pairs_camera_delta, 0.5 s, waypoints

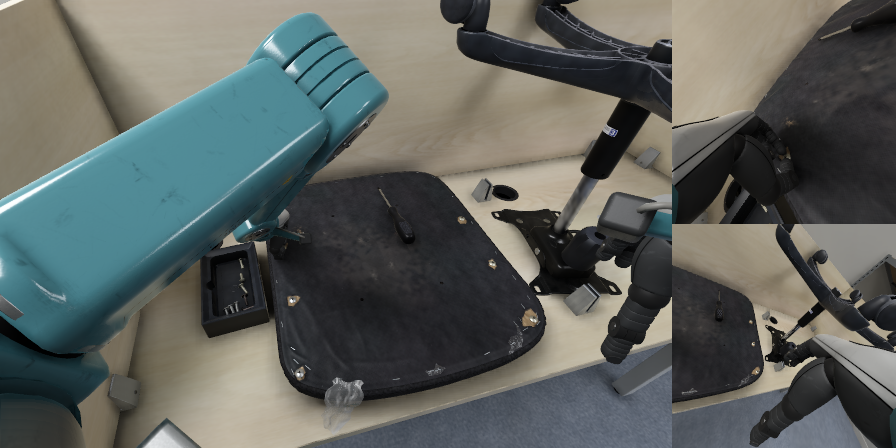R 253 64 300, 0 73 69, 51 -59 62, 96, tips 15 -12 123, 21 106 124, 4 106 125. L -117 56 718, 0 72 69, -1 69 -72, 1, tips 18 -35 106, 18 -58 107, 6 -44 72. Camera 597, 0 -73 -69

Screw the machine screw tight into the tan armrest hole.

R: position x=+0 y=+0 z=+0 | L: position x=+4 y=-1 z=+3 rotation rx=-0.2 ry=+35.8 rz=+34.1 grip=-1 thumb thumb_x=+0 thumb_y=-5 thumb_z=-2 index index_x=+1 index_y=+5 index_z=-1 middle middle_x=+0 middle_y=+0 middle_z=-6
